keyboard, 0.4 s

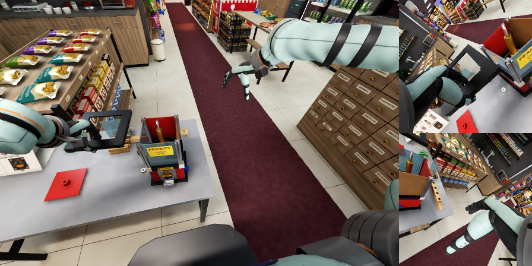R 128 285 438, 0 100 0, -66 0 75, 81, tips 13 -10 103, 18 89 104, 3 90 105. L -296 345 251, 0 100 0, 16 0 -99, 18, tips 13 -24 104, 18 -54 105, 3 -54 105. Base. Head -12 45. Camera 667, 1 75 66, 100 -1 0

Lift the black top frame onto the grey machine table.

L> a38 f79 s7 q1 x15
